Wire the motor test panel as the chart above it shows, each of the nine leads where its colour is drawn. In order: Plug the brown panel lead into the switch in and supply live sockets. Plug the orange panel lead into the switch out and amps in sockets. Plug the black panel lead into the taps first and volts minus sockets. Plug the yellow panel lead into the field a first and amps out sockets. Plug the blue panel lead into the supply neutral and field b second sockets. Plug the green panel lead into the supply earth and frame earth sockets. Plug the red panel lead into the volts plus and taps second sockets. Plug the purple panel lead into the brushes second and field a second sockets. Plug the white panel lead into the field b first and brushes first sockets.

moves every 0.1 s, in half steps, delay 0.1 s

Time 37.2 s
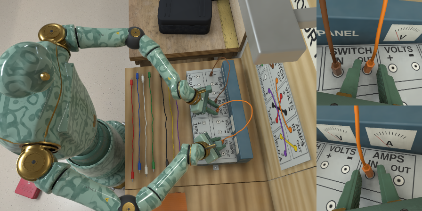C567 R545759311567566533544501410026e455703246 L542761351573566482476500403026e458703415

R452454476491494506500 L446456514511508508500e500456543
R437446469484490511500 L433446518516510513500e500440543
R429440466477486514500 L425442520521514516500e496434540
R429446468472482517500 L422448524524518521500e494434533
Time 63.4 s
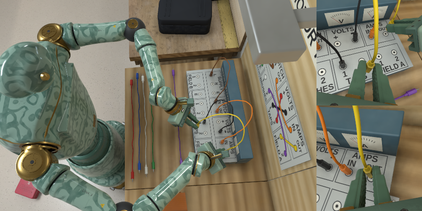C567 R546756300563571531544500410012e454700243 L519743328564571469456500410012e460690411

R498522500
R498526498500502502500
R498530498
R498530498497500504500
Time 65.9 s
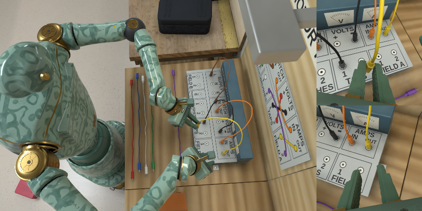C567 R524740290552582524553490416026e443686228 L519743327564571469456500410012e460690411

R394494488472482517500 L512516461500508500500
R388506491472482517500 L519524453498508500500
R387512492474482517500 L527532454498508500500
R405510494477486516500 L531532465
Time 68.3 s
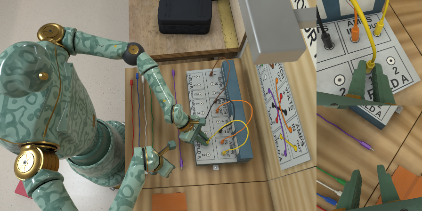C567 R489741288533594506571479432026e436681222 L529762314561570464450499413012e458703392

hold
L500526500
hold
hold
L500514500
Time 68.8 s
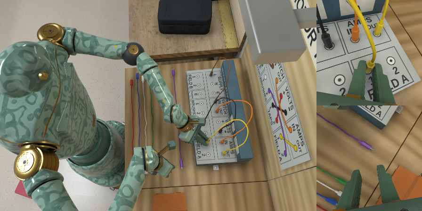C567 R489741288533594506571479432026e436681222 L529762314562570464450499413012e458703392

L500504500
L500500500
L498500500502500502514
hold
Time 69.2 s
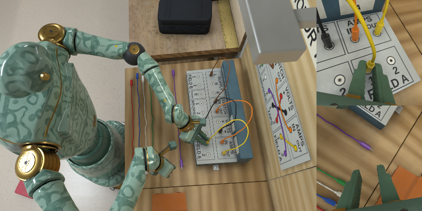C567 R489742287533594506571479432026e436681221 L529762314560571465450499413023e458702392

hold
hold
R498500502498498500500
R493502503495496503500 L493490505
R485504505491494506500 L484480511502502500500
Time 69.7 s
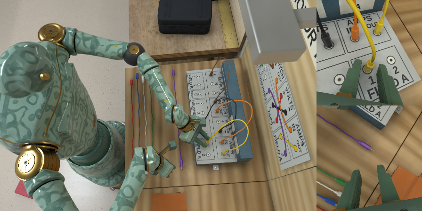C567 R489742288533594506571479433026e437680222 L529761314560572465450499413026e458702393

R474508509484490511500 L470466519507504503500
R463514511477486514500 L457456524511506508500
R457516512473484515500 L448454535516510511500e511444539
R455514512470482517500e540474546 L443460544524512515500
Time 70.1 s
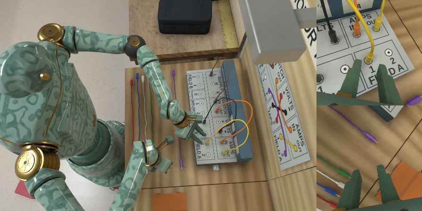C567 R483744289525597495579477443026e443678228 L521754318556576467447502415026e460693401

R457512512470482519500e541470553 L438476555529516518500
R457512512472482519500 L434492567531518518500
R457514514472482517500 L433504575531516518500
R457512514470482517500 L432508577531516520500
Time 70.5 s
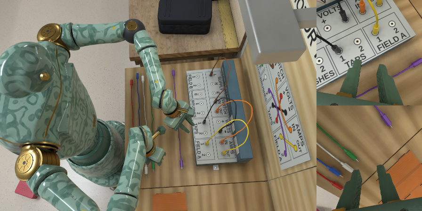C567 R473747292514596476589477459026e452672240 L508749331543588478437512424026e460683410

R457512512470482519500 L434510579531518520500
R457512512472482519496 L434510579531518518500
R457512512472482519500 L434510579531516518500
R459510512472482517500 L434510579531516520500
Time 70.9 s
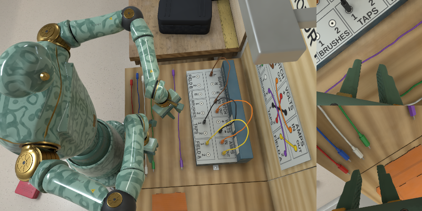C567 R464750295506590456596483477022e459669256 L494751348529595494425519436026e458678419

R461512513472482517500 L433508581533518521500
R463518511474482517500 L433508581533516521500
R472530507477484514500 L434506579531516518500
R483540503481488513500 L434506579531516518500
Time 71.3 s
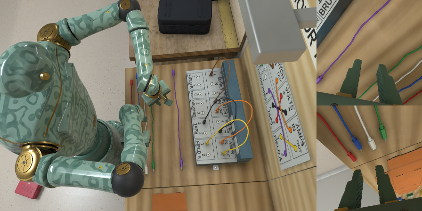C567 R456754297502579439599492493022e463671273 L479753365516598514415521451026e456672424

R492546500484490511500 L435506581533516521500
R496548499486492508500 L435504581533518521495
R498536500493494505500e505540517 L433504581531518520500
R498520498497496504500 L434504579531516518500
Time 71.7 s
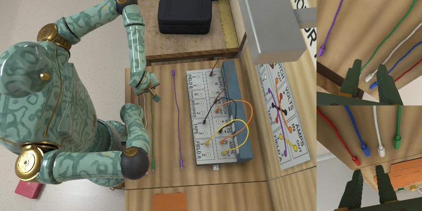C567 R455764297501571430600499501022e465680281 L465754382506594534407518467021e454668428

R500510498 L438504578531516518500
L441508574531516518500
L452518560529514518500
L465530544529514518500
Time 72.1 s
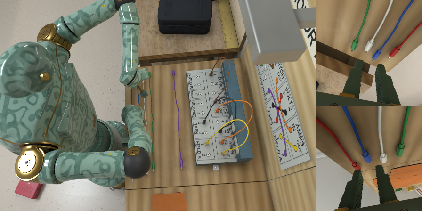C567 R455766297501571430600500502022e465682281 L452755399500585553402511482021e454667427

L481542525526514515500
L494548511522512512500
R498498500498500500500 L497542506517510509500
L498530502511506506500
